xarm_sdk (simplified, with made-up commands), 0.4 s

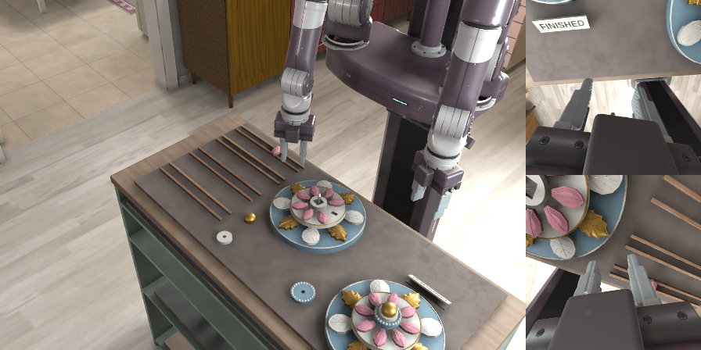R 369 -72 981, -1 0 -100, 58 -81 -1, 38. L 316 285 1034, 0 0 -100, -27 -96 0, 54. Base. Camera 1132 648 1834, -51 -56 -66, -74 67 0
right.set_servo_cartesian([368.8, -72.4, 980.7, -179.7, 0.3, 35.5])
right.set_gripper_position(346)
left.set_servo_cartesian([316.0, 285.0, 1034.0, 179.9, -0.2, -15.5])
left.set_gripper_position(492)
base.move(0.0, 0.0, 0.0)

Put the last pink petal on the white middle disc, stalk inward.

right.set_servo_cartesian([331.6, -162.7, 958.4, -179.8, 0.4, 26.3])
left.set_servo_cartesian([316.0, 284.8, 1033.9, 179.9, -0.2, -15.5])
base.move(-0.2, 0.1, 0.0)
